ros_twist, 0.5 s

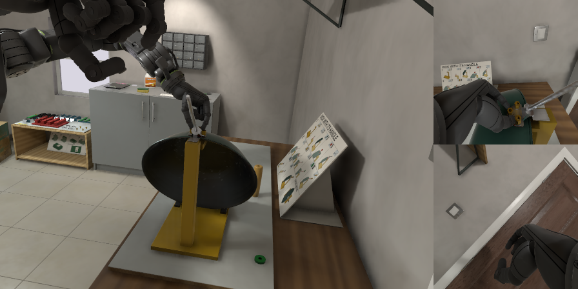R 602 -278 510, 64 0 -77, 77 0 64, 11, tips 14 23 91, 14 56 92, 5 36 62, -8 34 55, -17 33 50. L 562 217 316, 21 -49 -85, -92 -40 0, 6, tips 11 -26 104, 13 -52 105, 5 -37 61, -8 -34 54, -18 -33 49. Base. Camera 701 -532 538, -11 94 -33, 99 15 8

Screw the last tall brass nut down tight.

right_twist: {linear: {x: 0.000, y: 0.000, z: 0.000}, angular: {x: 0.00, y: 0.00, z: 0.00}}
right_gripper: {position: 0.011}
right_thumb: {thumb_x: 0.000, thumb_y: 0.000, thumb_z: 0.000}
right_index: {index_x: 0.000, index_y: 0.000, index_z: 0.000}
right_middle: {middle_x: 0.000, middle_y: 0.000, middle_z: 0.000}
right_ring: {ring_x: 0.000, ring_y: 0.000, ring_z: 0.000}
right_little: {little_x: 0.000, little_y: 0.000, little_z: 0.000}
left_twist: {linear: {x: 0.004, y: -0.001, z: -0.002}, angular: {x: 0.00, y: 0.00, z: -0.04}}
left_gripper: {position: 0.000}
left_thumb: {thumb_x: 0.000, thumb_y: 0.000, thumb_z: 0.000}
left_index: {index_x: 0.000, index_y: 0.000, index_z: 0.000}
left_middle: {middle_x: 0.000, middle_y: 0.000, middle_z: 0.000}
left_ring: {ring_x: 0.000, ring_y: 0.000, ring_z: 0.000}
left_little: {little_x: 0.000, little_y: 0.000, little_z: 0.000}
cmd_vel: {linear: {x: 0.000, y: 0.000}, angular: {z: 0.000}}
